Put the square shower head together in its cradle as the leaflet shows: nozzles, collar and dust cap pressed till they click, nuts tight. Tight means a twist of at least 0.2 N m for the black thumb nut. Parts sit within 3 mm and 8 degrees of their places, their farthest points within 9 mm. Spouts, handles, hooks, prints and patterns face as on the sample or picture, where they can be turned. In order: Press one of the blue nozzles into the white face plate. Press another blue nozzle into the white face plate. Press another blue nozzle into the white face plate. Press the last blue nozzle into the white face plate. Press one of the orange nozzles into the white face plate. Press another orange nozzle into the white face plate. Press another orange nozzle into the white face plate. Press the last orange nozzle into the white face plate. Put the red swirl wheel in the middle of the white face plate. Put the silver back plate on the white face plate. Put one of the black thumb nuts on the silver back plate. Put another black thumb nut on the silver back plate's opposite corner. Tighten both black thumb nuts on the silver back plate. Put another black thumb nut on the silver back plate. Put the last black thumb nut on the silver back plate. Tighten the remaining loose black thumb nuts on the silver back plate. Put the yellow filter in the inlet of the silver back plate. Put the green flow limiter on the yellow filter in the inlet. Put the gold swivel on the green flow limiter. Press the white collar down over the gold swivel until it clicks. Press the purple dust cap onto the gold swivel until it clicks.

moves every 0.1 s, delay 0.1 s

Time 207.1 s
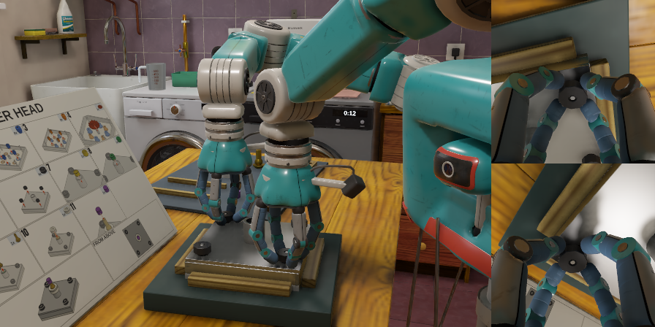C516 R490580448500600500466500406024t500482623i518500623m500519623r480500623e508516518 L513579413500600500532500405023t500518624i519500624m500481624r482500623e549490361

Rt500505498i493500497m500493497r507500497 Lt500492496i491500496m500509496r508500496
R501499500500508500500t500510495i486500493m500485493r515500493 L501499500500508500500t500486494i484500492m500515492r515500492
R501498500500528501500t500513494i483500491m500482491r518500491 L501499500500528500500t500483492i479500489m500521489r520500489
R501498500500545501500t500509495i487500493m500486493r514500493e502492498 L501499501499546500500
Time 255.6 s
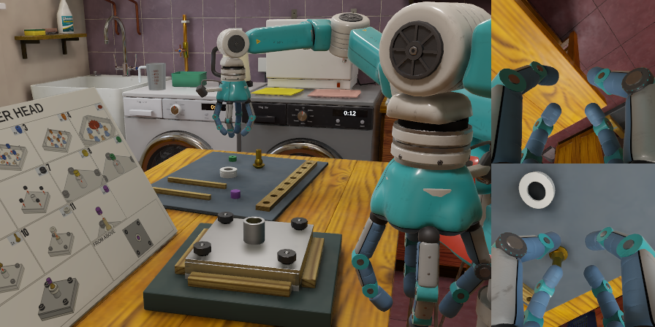C516 R491571572500600499524501597035t500476623i524500623m500524623r476500623e563513582 L535561352500600500598500479038t500526623i526500623m500474623r474500623e589512303

R497517540
R497527530500499501500
R499528517
R500522507
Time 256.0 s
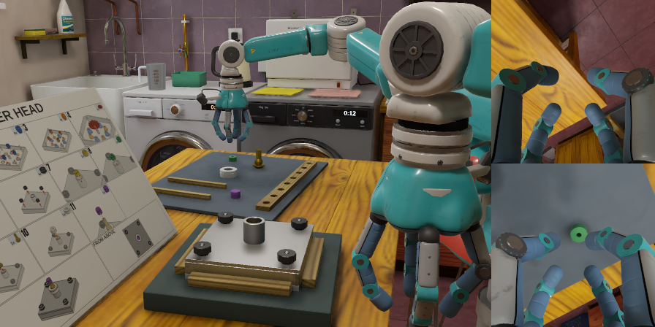C516 R490580588500600500523500597035t500476623i524500623m500524623r476500623e562515582 L535561352500600500598500479038t500526623i526500623m500474623r474500623e590512303

R500512501
hold
hold
hold
hold
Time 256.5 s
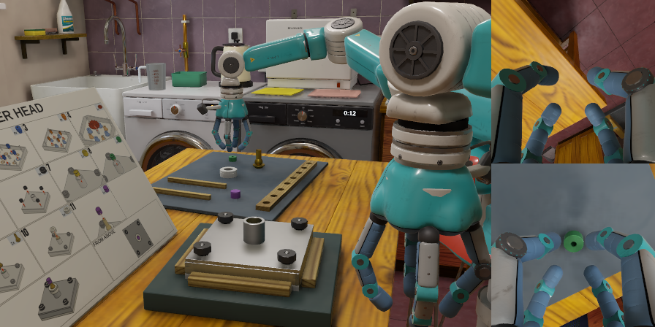C516 R490585589500600500523500597035t500476623i524500623m500524623r476500623e561516582 L535561352500600500598500479038t500526623i526500623m500474623r474500623e590512303

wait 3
R500505500
R500512500t500505500i495500500m500495500r504500500
R500515500m500494500r505500500
R500513501t500505500i494500500r505500500
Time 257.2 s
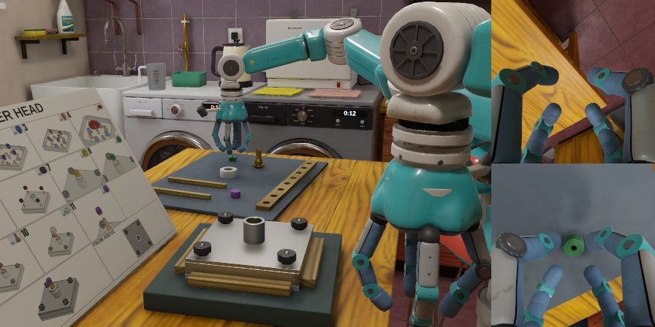C516 R490588589500600500523500597033t500477623i523500623m500524623r477500623e560517582 L535561352500600500598500479038t500526623i526500623m500474623r474500623e589512303

R500507501t500505500i494500500m500494500r506500500
Rt500503500i497500500m500497500r504500500
Rt500506497i492500496m500491496r508500496
Rt500502500i498500500m500497500r503500500
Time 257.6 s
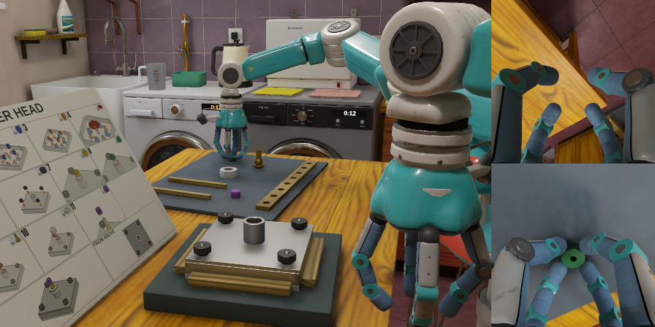C516 R489592589500600500523500597020t500483623i517500624m500517624r483500624e559518582 L535561352500600500598500479038t500526623i526500623m500474623r474500623e589512303

Rt500507497i489500495m500489495r510500495
R501497500t500513493i480500489m500481489r519500489
R501490500t500518489i474500483m500474483r526500483
R501480500t500516490i476500485m500476485r523500485
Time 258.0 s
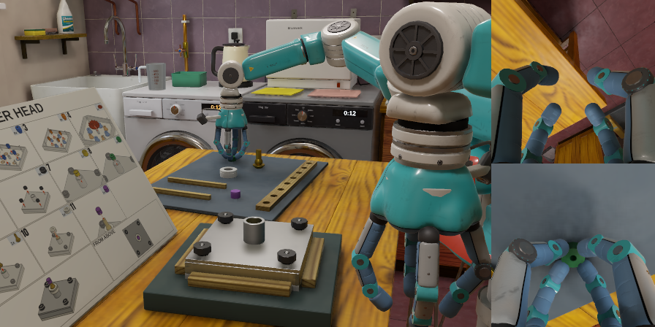C516 R489591589500600500523500597015t500486622i514500623m500514623r486500622e560518582 L535561352500600500598500479038t500526623i526500623m500474623r474500623e589512303

R501468499i478500485r522500486
R502457495m500478486
R503457482
R503464468i477500484r523500485
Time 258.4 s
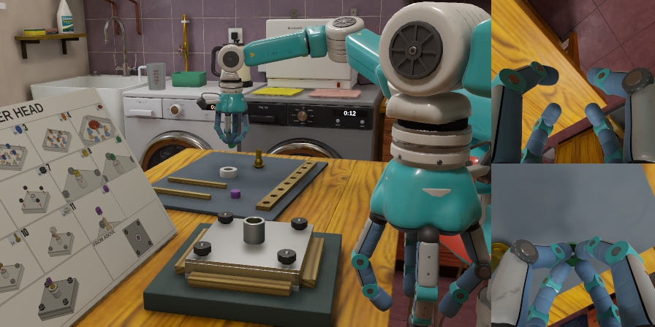C516 R490579588499600500523500597009t500489621i512500622m500511621r488500621e562515582 L535561352500600500598500479038t500526623i526500623m500474623r474500623e589512303

R504478457
R504489449
R505495447500500499500
R505497447
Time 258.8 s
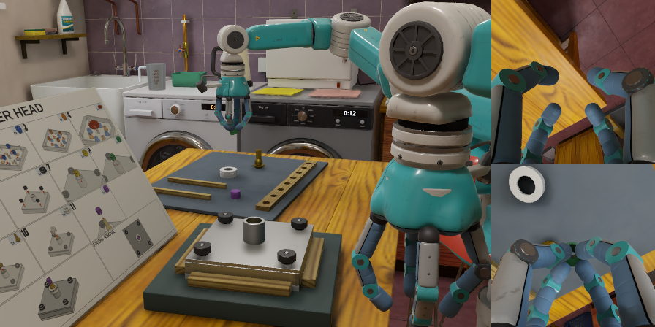C516 R491569570499600500523500597009t500489621i512500622m500511621r488500621e563513582 L535561352500600500598500479038t500526623i526500623m500474623r474500623e589512303

R504497447500500500500
R504496447
R504496448
R505496448e476503491
